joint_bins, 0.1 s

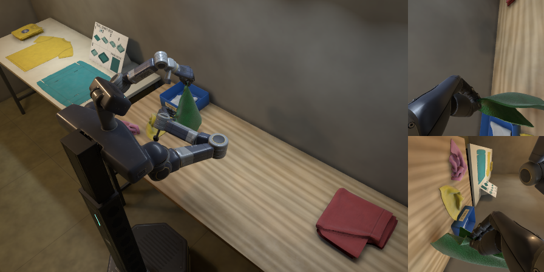R joints 14 81 -87 115 31 -65 2, 440 103 1039, 77 0 -64, -1 100 0, 0, tips 14 37 125, 21 51 126, 3 50 127, -13 47 122, -28 49 109. L joints 29 96 -58 81 68 -86 -5, 598 122 1173, 26 26 -93, -71 71 0, 0, tips 14 -41 125, 20 -52 126, 4 -52 125, -12 -47 122, -28 -49 109. Torso joints 574. Base. Camera -456 -1073 2305, 50 52 -69, 68 -73 -6

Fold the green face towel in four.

128 128 128 128 128 128 128 0 128 128 128 128 128 128 128 128 128 128 128 128 128 128 128 128 128 128 128 128 128 128 1 128 128 128 128 128 128 128 128 128 128 128 128 128 128 128 128 128 128 128
